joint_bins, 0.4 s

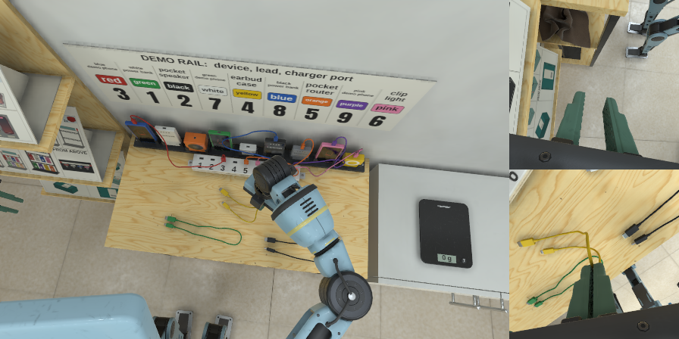R joints 112 40 -89 83 102 -95 -106, 532 -240 173, -18 10 -98, -52 -85 1, 2. L joints 98 78 -75 85 112 -92 -89, 444 479 168, -6 -41 -91, -99 12 1, 22. Torso joints 449. Base. Camera 343 -249 1123, 30 4 -95, 12 -99 0

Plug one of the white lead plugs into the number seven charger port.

110 155 115 139 117 152 109 1 128 128 128 128 128 128 128 52 128 128 128 128
